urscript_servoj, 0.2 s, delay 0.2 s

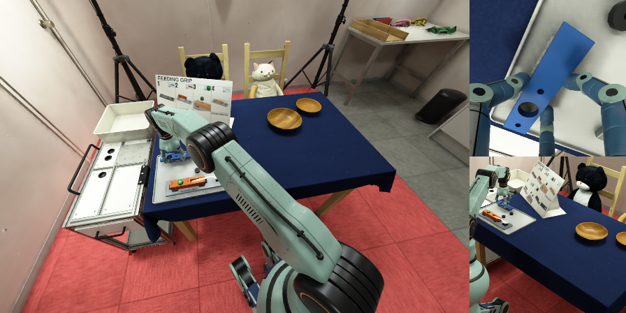R joints -15 59 42 -3 68 -147, 641 178 35, 1 1 -100, -95 30 0, 44, tips 0 -32 148, 25 14 148, -26 14 148. Torso joints 164. Camera 47 173 678, 55 -31 -78, -48 -87 0
servoj([-0.2602, 1.0252, 0.7270, -0.0481, 1.1936, -2.5625])
rq_move(176)
set_thumb([0.000, -0.032, 0.148])
set_index([0.025, 0.014, 0.148])
set_middle([-0.026, 0.014, 0.148])
set_torso([0.164])

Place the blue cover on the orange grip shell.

servoj([-0.2701, 0.8092, 1.0686, -0.0522, 1.0697, -2.5454])
rq_move(201)
set_thumb([0.000, -0.013, 0.142])
set_index([0.027, 0.003, 0.146])
set_middle([-0.027, 0.003, 0.145])
